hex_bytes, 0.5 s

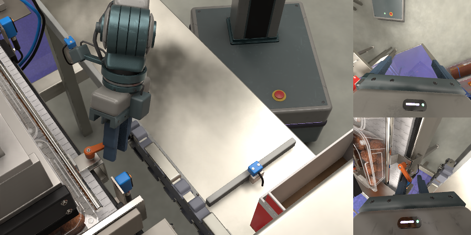R -108 727 387, -16 86 -48, 40 50 77, 27. L 692 466 704, 0 100 0, 100 0 7, 110. Camera 1651, -1 85 52, 100 1 0

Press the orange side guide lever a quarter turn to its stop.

85A8267E58048027F4C187FC7F87FF800800802000
